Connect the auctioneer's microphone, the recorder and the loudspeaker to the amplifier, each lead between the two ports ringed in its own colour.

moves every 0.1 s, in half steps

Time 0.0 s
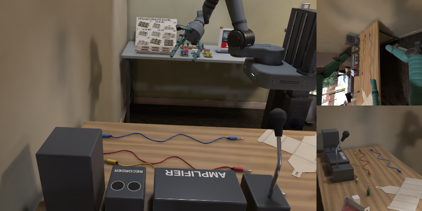C525 R533577574457553427440544567128e588491600

hold
R500502498
R496506492504498502500
R487512482508494504500
R479520471512492504500
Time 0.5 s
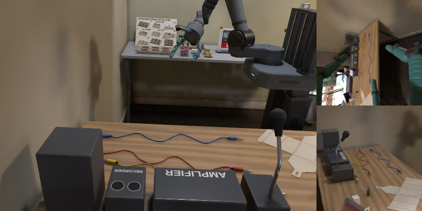C525 R532578572458554428438541567128e587491598

R473528461516490505500
R468536449522488507500
R464542435526484509500e476500447
R461548425530482511500e476500439
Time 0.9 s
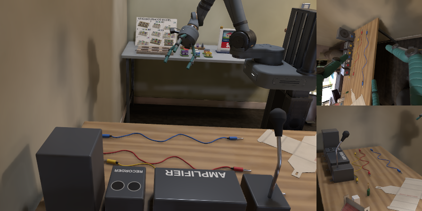C525 R525586561462563432430528565128e582492590

R461552417535482515500e477502427
R461554411539480517500e479504415
R465556403543478517500e481506407
R471556399545478516500e485508398
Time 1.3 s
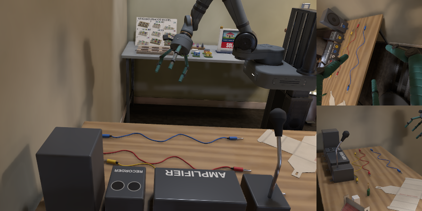C525 R517597543464576445418503557128e576493573

R482556395545478516500e492508390
R498554392547478514500e500510384
R516552391549476514500e512512378
R532548395548474512500e524512375
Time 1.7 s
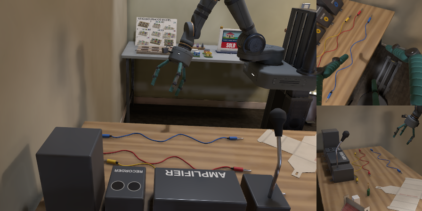C525 R515608523464586463411481541128e575496550

R551540400548476510500e536514375
R565530404546480510500e548512376
R577520403542484509500e560514378
R587510399534494507500e572514383
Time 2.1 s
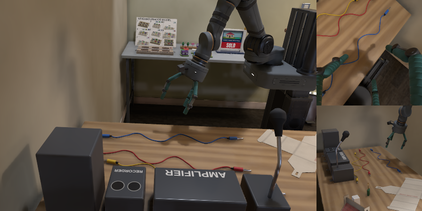C525 R528616499461592490408463514128e584499524

R599504397524504505500
R603498400514510506500
R605496410508512504500
R601498424504512502500
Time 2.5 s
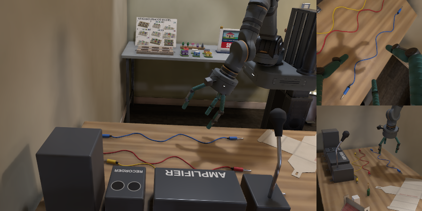C525 R550616478458591504410458514128e601502504

R594498441502512500500
R581500457502508500500
R565500470502506500500
R545500480502504500500
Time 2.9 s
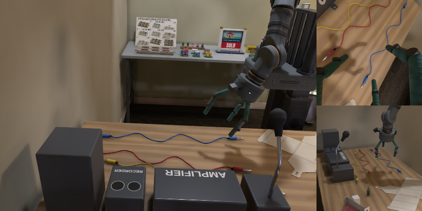C525 R568616467458590508412457520128e614503495

R524500491502502498500
hold
R498500500
hold
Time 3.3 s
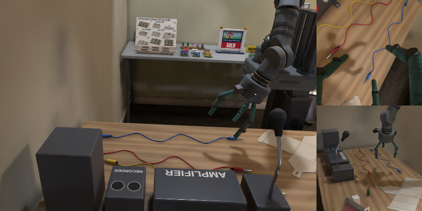C525 R571616466459591510412458520128e616504494

hold
R500498500
R500486500e494484502
R500468500e494468502
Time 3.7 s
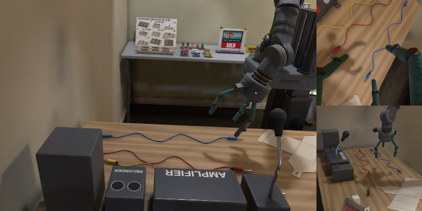C525 R571614466459591509412458520128e615502494

R498456500e498456502
R500454500e502454502
R502458498e500458500
R500470500e498468496
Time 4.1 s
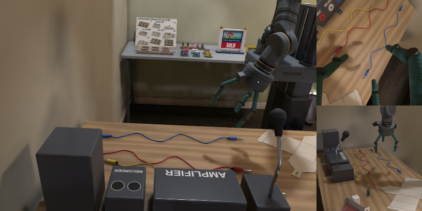C525 R571604466459591509412458520128e615493495

hold
hold
hold
hold
hold
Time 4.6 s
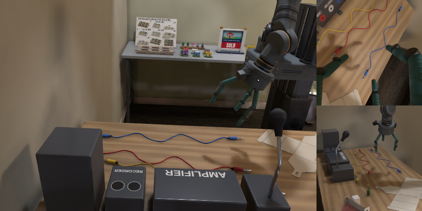C525 R570603466459591509412458520128e615491494

B503500500
B510500500
B520500500
B531500500
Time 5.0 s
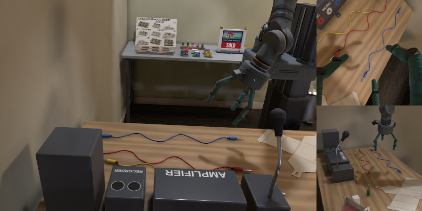C525 R565603466459591509412458520128e611491494

B541500500
B549500500
B556500500
B561501500
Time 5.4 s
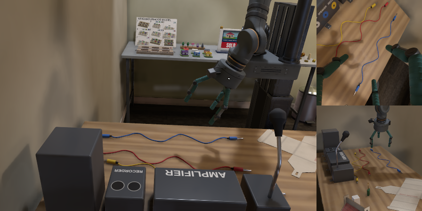C525 R543603466459591509412458520128e591491495

B565501500
B568500499
B569500499
B568500500
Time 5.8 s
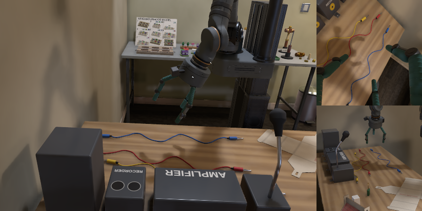C525 R513603467459591510412458520128e562491495

B566500500
B562500500
B557500500
B551501500
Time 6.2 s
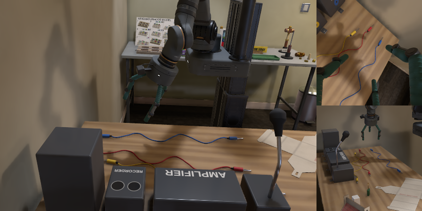C525 R487603467459591509411458520128e535491495

B543501500
B533500500
B523500500
B514500500
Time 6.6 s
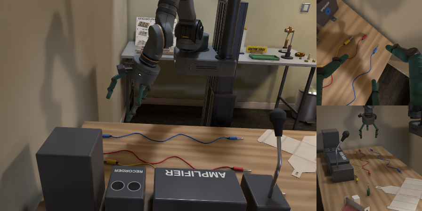C525 R474603467459591510411458520128e519491495

hold
hold
hold
hold
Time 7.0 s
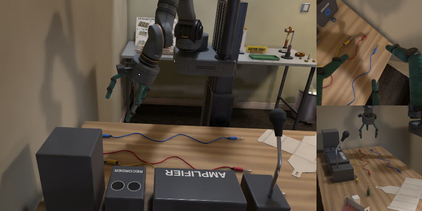C525 R474603467459591509412458520128e518491495

hold
R502508490500500502460
R505516476500500504460
R511530458502500510460
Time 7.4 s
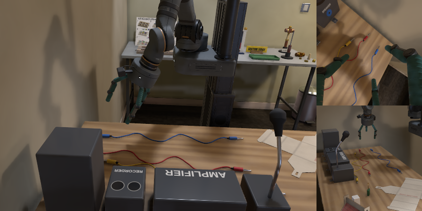C525 R474606464457590510413456520121e519493493

R510542446505500516460
R514552433505500520460
R516558429505498522460
R516562427503498522460
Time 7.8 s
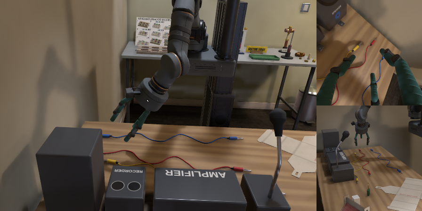C525 R477617450445582514420443518086e525509479

R512564430503498522460
R506562436503498522460
R502558446503498522460
R497544466501498516468
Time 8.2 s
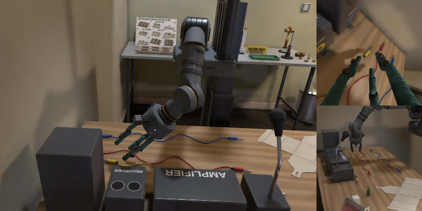C525 R478630437433573516429431516050e533533468

R491530482500498510500
R490514492
R496506498
hold
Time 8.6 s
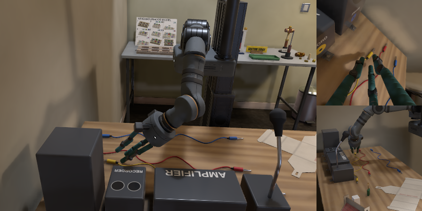C525 R477633436431571516431429515032e534541467

hold
hold
hold
R488508500
R476514503500502500500
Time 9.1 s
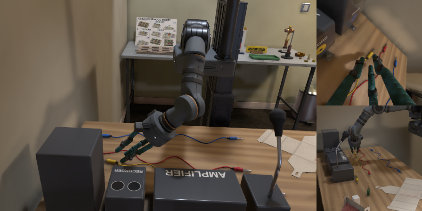C525 R476633436431571515431429515032e534541467

R468520507
R468524507
R474524505
R482518503500500500469
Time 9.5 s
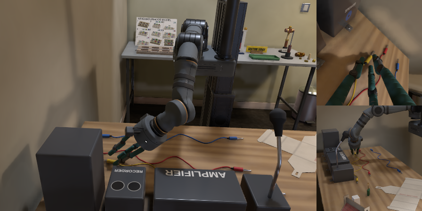C525 R470638438431571516431429516032e529546468

R490512500
R496508500
hold
hold
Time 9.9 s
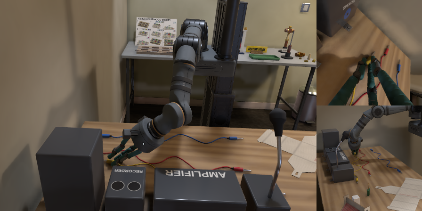C525 R468640438431571517431429516018e528548468

hold
hold
hold
hold
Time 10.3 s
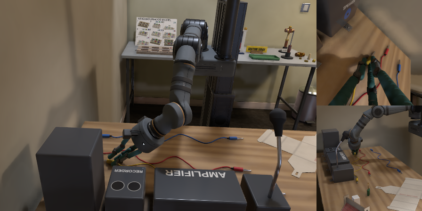C525 R468640438431571516431429516017e528548468

hold
hold
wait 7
R502482500
R502464500500498500500
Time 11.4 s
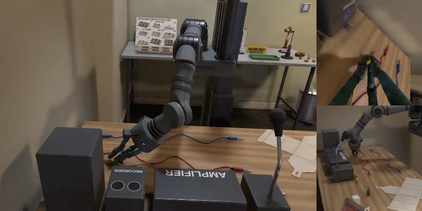C525 R469638438431571516431429516016e528547468

R504450498498486498500
R504446500498474494500
R506452500500468490500
R508464502502466488500
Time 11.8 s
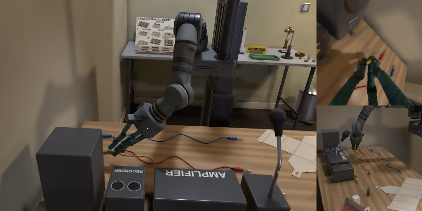C525 R470628437432573504427432505016e527528470

R510472500502464488500
R510476500502464488500
R510478502504464488500
R512480502504464488500
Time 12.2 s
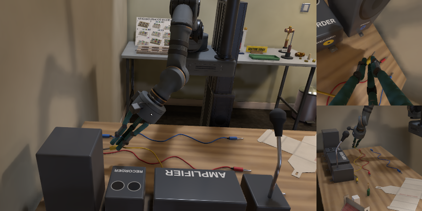C525 R472622437440579487423439483016e523514477

R512484500504464490500
R514486500504462490500
R514488502504462492500
R512492502502462494500
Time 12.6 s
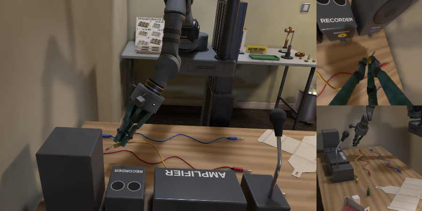C525 R475619437451583474427444461016e518505483

R512496502502462498500
R514498500500462500500
R514500498498462500500
R512502498498460500500
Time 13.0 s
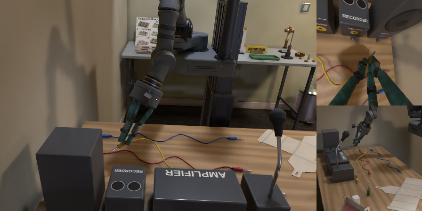C525 R478618436460583461441445442016e513503489

R510506498496460502500
R510508496494462504500
R512510494492462504500
R512512492490462504500
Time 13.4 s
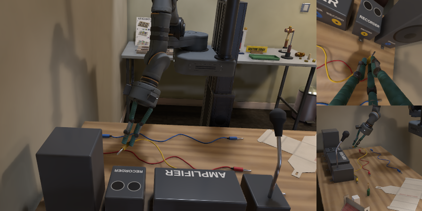C525 R480620436471581449461441429016e506505494

R510512490488462502500
R510514488488462502500
R510516486488462502500
R509518484486462502500
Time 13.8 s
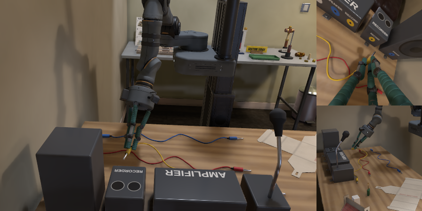C525 R483623434484576436483434426016e499511498

R509524478488464500500
R507530472490468498500
R503530468494480500500
R501524470498492500500
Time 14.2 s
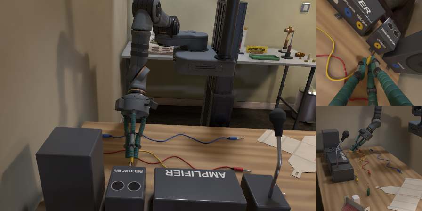C525 R485629429499571430499430429016e491520498

R501512480
hold
hold
R500500500
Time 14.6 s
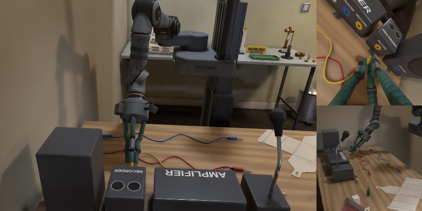C525 R485631426500571430499430429016e492522496

hold
hold
R502500498
hold
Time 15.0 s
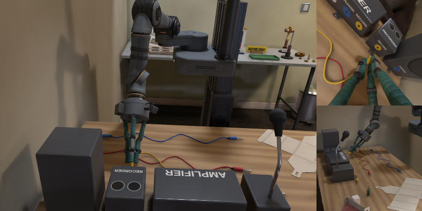C525 R485631426500571430499430429016e492522496

hold
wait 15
R500498490
R499498482500498500500
R501498476
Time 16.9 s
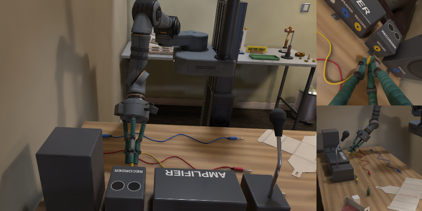C525 R485630424500571430500430429016e492523496

R501498478500498500500
R499496480
R499498482
R499500482
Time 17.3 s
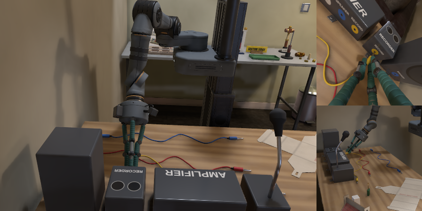C525 R485630420501571430500430429016e492524494

R499500480
R501498478
R501496472
R501494466
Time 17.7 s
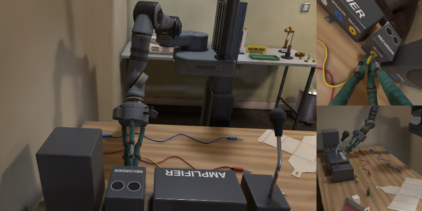C525 R485630416501572431500431428016e493525492

R503492462
R503492458
R502492452
R502492454
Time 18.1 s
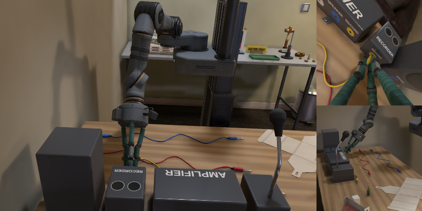C525 R485630414501574433499433426017e494525491

R503492460
R503492466
hold
hold
hold
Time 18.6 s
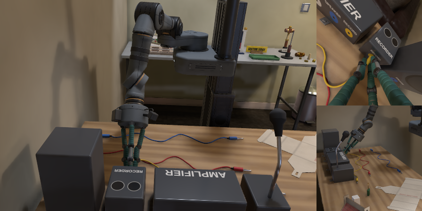C525 R485630413500574433499433426017e494525491

hold
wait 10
R503492472
R503494478
R502496486
